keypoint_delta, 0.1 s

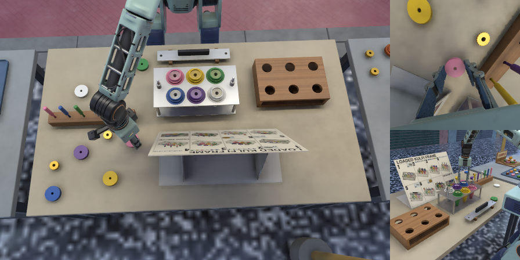R -212 974 295, 1 100 0, -71 1 70, 48. Base. Camera 1022, 1 95 32, 100 -1 0

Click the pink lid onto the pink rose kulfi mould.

R521463518495500506506500495 B500500500
